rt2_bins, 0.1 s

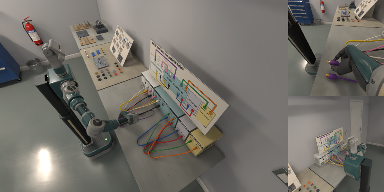R 328 -329 911, -54 16 -83, 24 97 3, 6, tips 15 31 124, 17 60 126, 7 45 62, -10 43 56, -22 42 51. Base. Camera 209 -992 1979, 32 57 -76, 88 -48 1

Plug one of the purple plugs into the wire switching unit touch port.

0 135 122 145 129 132 115 255 128 129 127 128 127 127 128 128 128 128 128 128 128 128 128 128 128 128
